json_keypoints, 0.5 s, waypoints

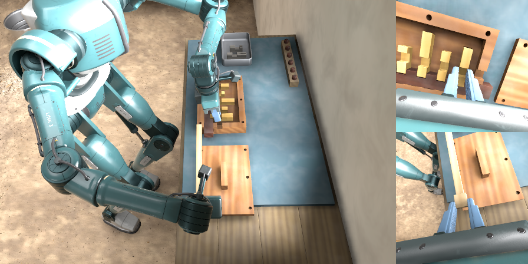R 511 -345 890, -21 55 -81, 94 34 -1, 23. L 451 -17 851, 19 6 -98, 34 -94 0, 15. Base. Camera 714 -782 1756, -25 58 -77, 94 34 -5
{"right": {"points": [536.3, -411.6, 987.1, 491.2, -352.4, 890.6, 531.4, -338.0, 890.0]}, "left": {"points": [429.1, -24.6, 968.6, 457.4, -33.3, 851.0, 445.5, -0.4, 850.9]}, "base": [0.0, 0.0, 0.000]}

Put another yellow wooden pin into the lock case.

{"right": {"points": [535.9, -411.1, 987.6, 498.6, -349.6, 890.6, 524.4, -340.3, 890.4]}, "left": {"points": [433.4, -22.7, 964.1, 457.4, -29.0, 845.9, 448.3, -3.6, 845.7]}, "base": [-0.8, -0.8, 0.000]}
